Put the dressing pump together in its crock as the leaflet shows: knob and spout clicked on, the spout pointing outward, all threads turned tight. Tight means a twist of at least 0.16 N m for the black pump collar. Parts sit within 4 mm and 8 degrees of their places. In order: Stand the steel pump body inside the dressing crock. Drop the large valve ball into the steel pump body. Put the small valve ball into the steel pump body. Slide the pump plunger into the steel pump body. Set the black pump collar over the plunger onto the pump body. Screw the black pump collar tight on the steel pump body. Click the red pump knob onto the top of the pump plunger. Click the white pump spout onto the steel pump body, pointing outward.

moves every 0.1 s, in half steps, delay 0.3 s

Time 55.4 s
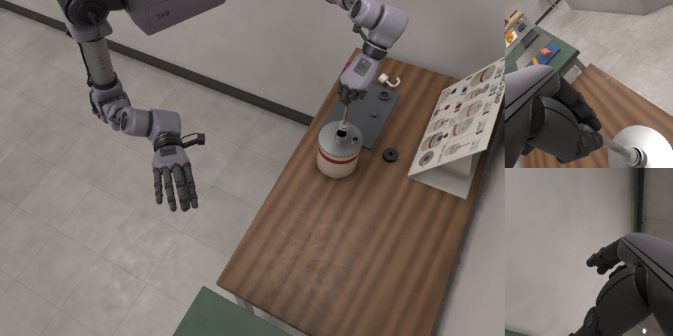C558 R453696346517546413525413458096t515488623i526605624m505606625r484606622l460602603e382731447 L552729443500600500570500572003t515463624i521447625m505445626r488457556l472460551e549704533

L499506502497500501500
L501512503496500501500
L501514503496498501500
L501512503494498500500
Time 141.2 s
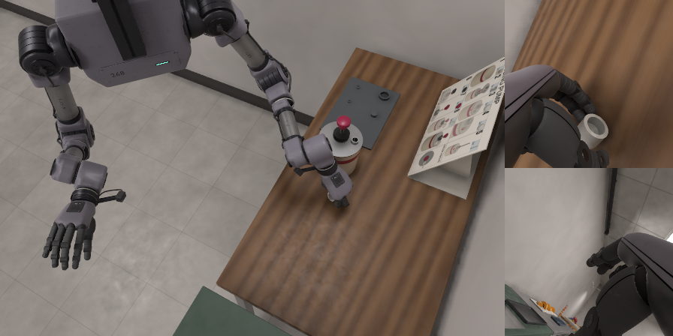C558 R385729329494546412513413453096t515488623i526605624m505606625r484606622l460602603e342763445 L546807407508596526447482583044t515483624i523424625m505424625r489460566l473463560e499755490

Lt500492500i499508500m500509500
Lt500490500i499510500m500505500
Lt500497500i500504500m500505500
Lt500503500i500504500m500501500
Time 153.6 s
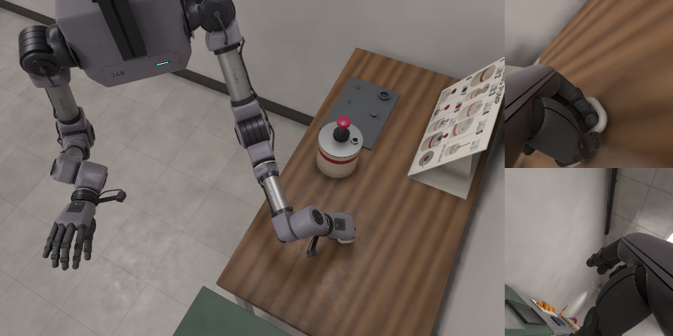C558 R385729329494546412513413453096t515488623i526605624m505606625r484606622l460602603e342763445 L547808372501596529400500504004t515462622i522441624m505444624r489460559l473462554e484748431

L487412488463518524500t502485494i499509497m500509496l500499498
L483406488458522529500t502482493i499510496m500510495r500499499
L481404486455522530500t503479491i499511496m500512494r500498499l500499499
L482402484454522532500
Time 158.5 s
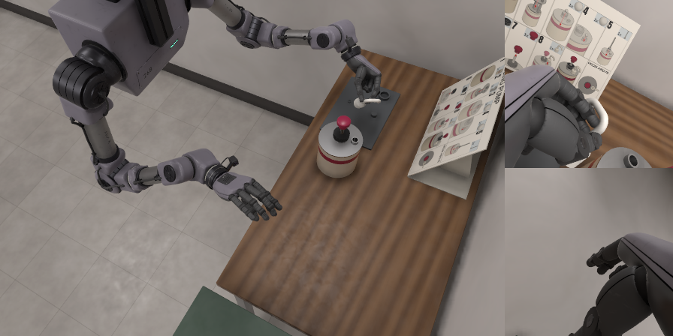C558 R492729355558546433543413477096t515488623i526605624m505606625r484606622l460602603e380763407 L571759461481545413403480512004t515462623i521442625m505445624r488457556l472460551e482751537

L497510428459516491500
L500508448469510492500
L500504473483506495500
hold
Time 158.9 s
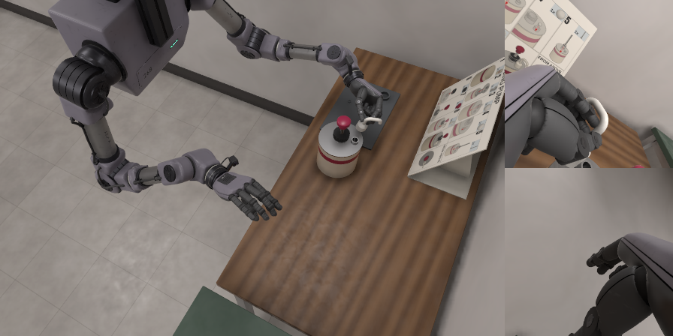C558 R492729355558546433543413477096t515488623i526605624m505606625r484606622l460602603e380763407 L570761443470514406405494529004t515462623i521442625m505445624r488457556l472460551e485752525

Lt502479491i499511496m500512494
L500500500t502484494i499508497m500510496
L500500500499502502500
L499502502500512508500m500510495
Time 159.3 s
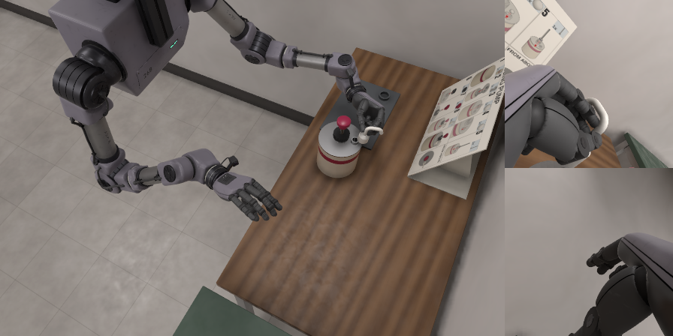C558 R492729355558546433543413477096t515488623i526605624m505606625r484606622l460602603e380763407 L570761438467505406406501534004t515462623i521442625m505445624r488457556l472460551e487751522

L499504504500522515500
L497504503498520514500
L494502505498514508500t502481492i499510496m500510494
L491504503t501483493i499509497m500510495
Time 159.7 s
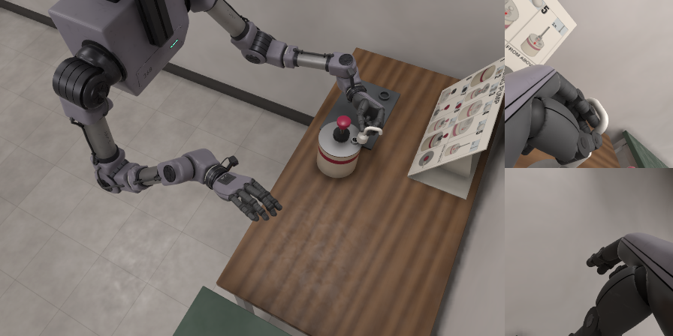C558 R492729355558546433543413477096t515488623i526605624m505606625r484606622l460602603e380763407 L569761438461503408408497539005t515463624i521442625m505445625r488457556l472460551e491749521

L491502503t501483494m500509495
hold
hold
hold
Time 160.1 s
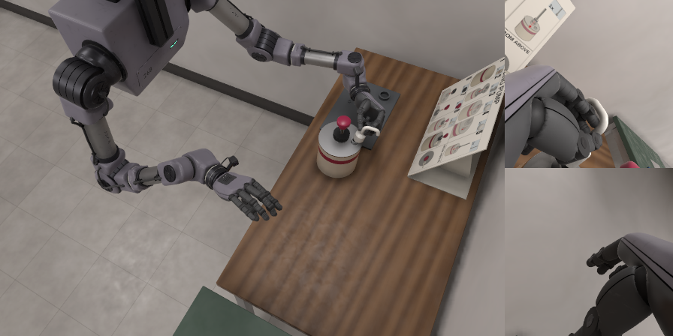C558 R492729355558546433543413476096t515488623i526605624m505606625r484606622l460602603e380763407 L568762439453500411412493546004t515463623i521442625m505445625r488457556l472460551e492748521

L500502500
L498508499t502484494i500507497m500509496
L496510499
L496508501
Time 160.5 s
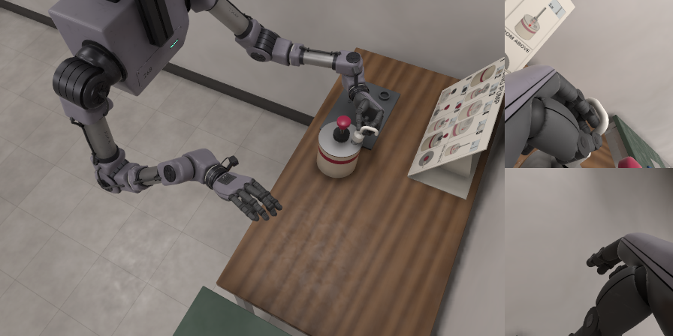C558 R492729355558546433543413477096t515488623i526605624m505606625r484606622l460602603e380763407 L567762439454500411412493546005t515463624i521443625m505445625r488457556l472460551e492748521

L496504501499500497500
L495502503497500495500t502483494m500509495
L493502502498500493500i499508497
L493502502497500491500
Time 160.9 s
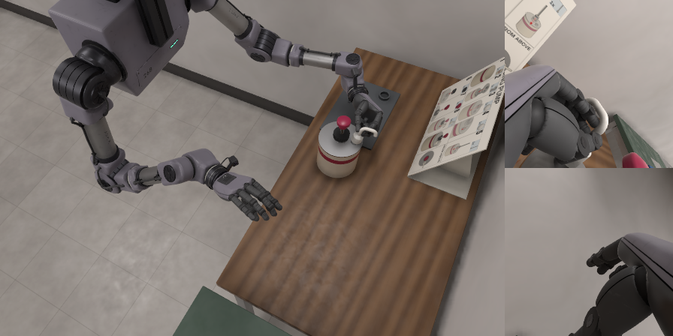C558 R492729355558546433543413477096t515488623i526605624m505606625r484606622l460602603e380763407 L567763439453500411412493546005t515463624i521442625m505445625r488457556l472460551e492749521

L493500502496500486500t501483493
L495500503496500486500
L497500503495500488500
L497502501495500490500
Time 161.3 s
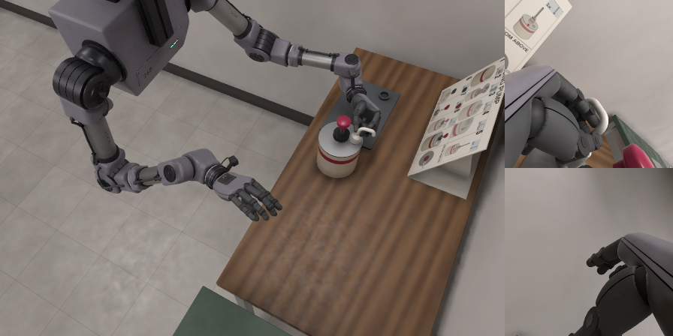C558 R492729355558546433543413477096t515488623i526605624m505606625r484606622l460602603e380763407 L565764440454501411411500546005t515463624i521442625m505445625r488457556l472460551e491749522

L498502499496500492500
hold
hold
hold
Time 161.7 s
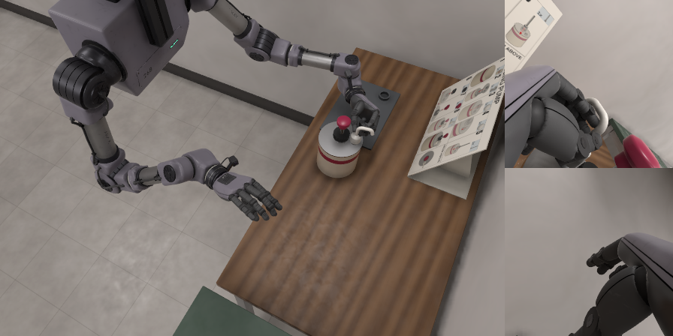C558 R492729355558546433543413477096t515488623i526605624m505606625r484606622l460602603e380763407 L564764440454502411412509546005t515463623i521442625m505445625r488457556l472460551e491749522

L500502500
L500506500500504500500
L500508500
L500508500500504500500
L500510500
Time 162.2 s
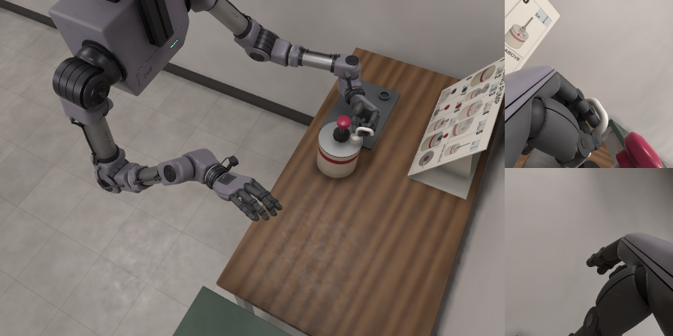C558 R492729355558546433543413477096t515488623i526605624m505606625r484606622l460602603e380763407 L564765440453502412412510547005t515463623i521442625m505445625r488457556l472460551e492749522

L500512500
L500512500
L499514502502500501500t501482493i499509497m500510495
L499516502t501479491i499510496m500511494
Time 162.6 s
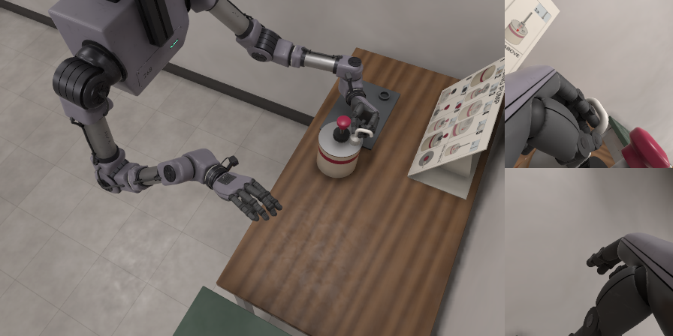C558 R492728355558546433543413477096t515488623i526605624m505606625r484606622l460602603e380763407 L564766440451502413413510549004t515463624i521442625m505445625r488457556l472460551e493748520

L497520501t501476490i499511496m500512494
L497522501t501475489m500513493
L497526503i499512495m500512494
L495526503t501475489
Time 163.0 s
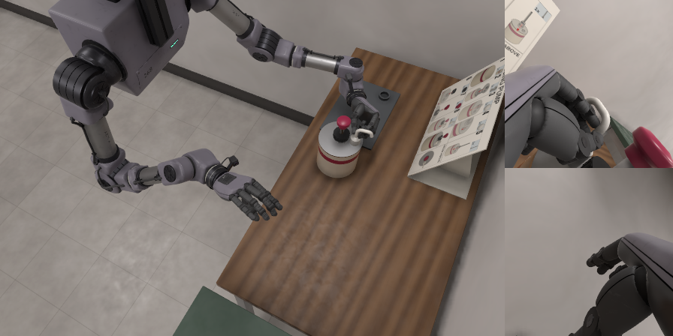C558 R493729355558546433542413477096t515488623i526605624m505606625r484606622l460602603e380763407 L565767440451501413413510549004t517463624i521443625m505446624r488457556l472460551e494747520

L496502501502500501500
L496500501
hold
hold
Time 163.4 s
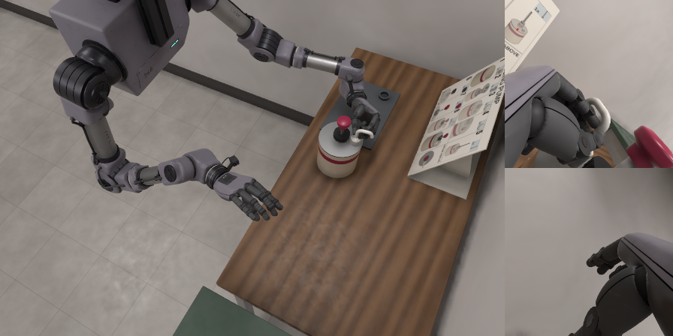C558 R493729355558546433542413476096t515488623i526605624m505606625r484606622l460602603e380763407 L565767440451501413413511549003t517462624i521443624m505446625r488457556l472460551e494747519

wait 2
L498502499502498501500t501482493i499508497m500509496
Lt500494498i500503499m500503499
L498500499502500501500t500501500i500499500m500499500
L499500502
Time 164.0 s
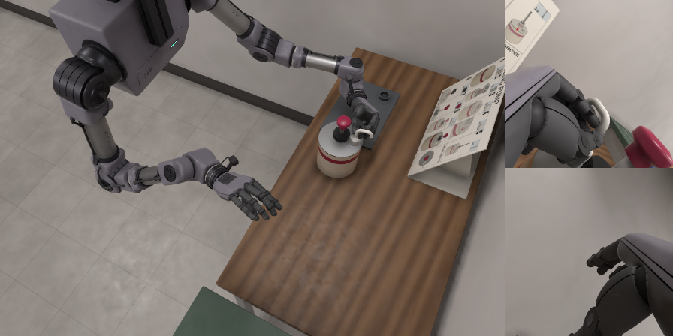C558 R493728355558546433543413476096t515488623i526605624m505606625r484606622l460602603e380763407 L565767440451502413413510549003t516462624i521443624m505446625r488457556l472460551e494747520

L503500509i500499500
L511500520t500501500m500499500
L515500526t500503500i500497500m500497500
L517500526t500504500i500496500m500494500r500501502l500501502
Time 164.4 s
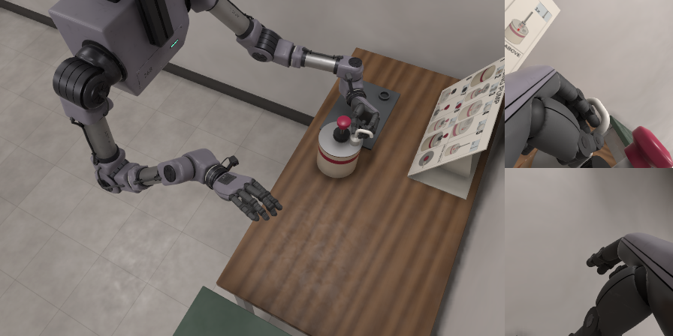C558 R493729355558546433543413477096t515488623i526605624m505606625r484606622l460602603e380763407 L565767440451502413413510549007t517464624i521441625m505444625r488457556l472460551e494747520

L517498526t499504500r500503506l501502505
L523496526r500503506l501502506
L535490530m500498500r500502507l500501505
L546486533l500501503
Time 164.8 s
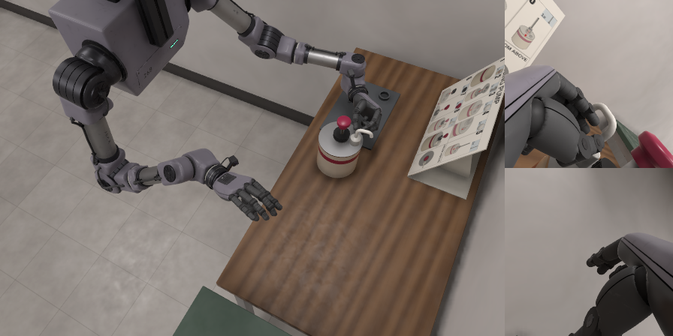C558 R492729355558546433543413477096t515488623i526605624m505606625r484606622l460602603e380763407 L568767445451502413413510549013t516467624i522438625m505440625r488457557l472460552e497745522

L545488531r500500503l500500502
L535490523r500500502
L517496514l500500501
L505498504
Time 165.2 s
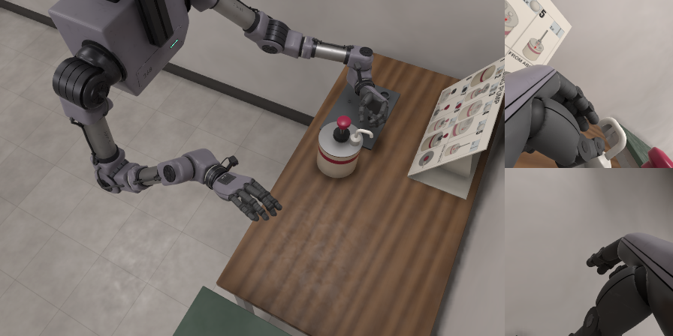C558 R492729355558546433543413477096t515488623i526605624m505606625r484606622l460602603e380763407 L575765452451502413413510549017t516469624i522437625m505437625r489460565l473462558e506737521

hold
hold
hold
hold
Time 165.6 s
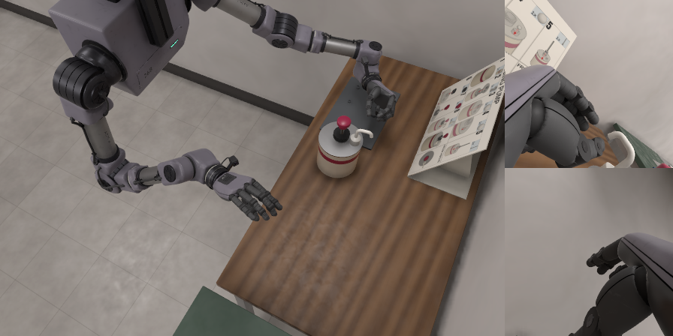C558 R492729355558546433543413476096t515488623i526605624m505606625r484606622l460602603e380763407 L579764454451502413413510549017t516469624i522437625m505437625r489460566l473462559e509733520

hold
hold
hold
hold
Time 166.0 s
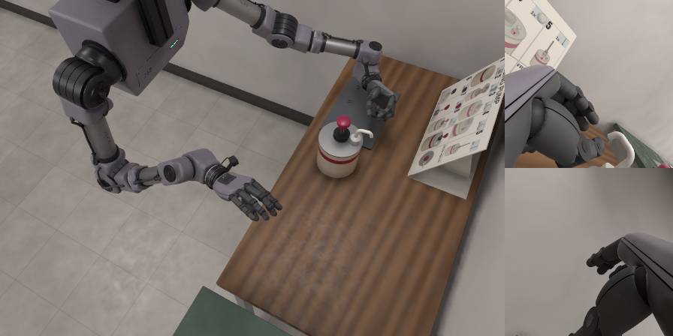C558 R492729355558546433543413477096t515488623i526605624m505606625r484606622l460602603e380763407 L579764454451502413413510549017t516469624i522437625m505437625r489460566l473462559e509733520

hold
hold
hold
hold
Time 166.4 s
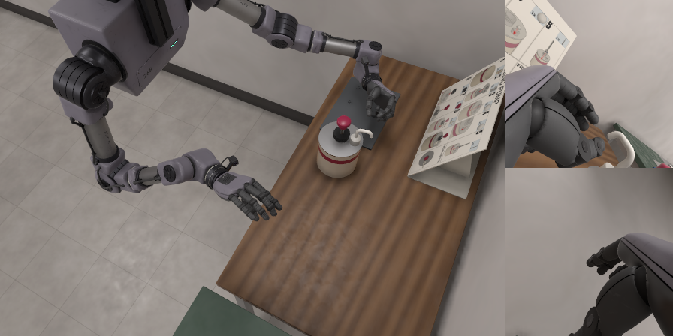C558 R492729355558546433543413477096t515488623i526605624m505606625r484606622l460602603e380763407 L579764454451502413413510549017t516469624i522437625m505437625r489460566l473462559e509733520

done
